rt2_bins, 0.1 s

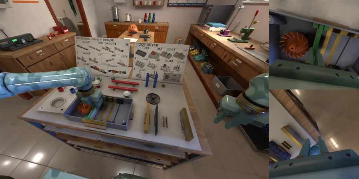R 385 -310 138, 0 0 -100, -42 -91 0, 28. L 416 287 66, 0 1 -100, 0 -100 -1, 9. Base. Camera 156 14 493, 71 12 -70, 17 -98 0

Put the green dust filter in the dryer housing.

0 128 128 128 128 128 128 190 128 128 128 128 130 128 200 128 128 128
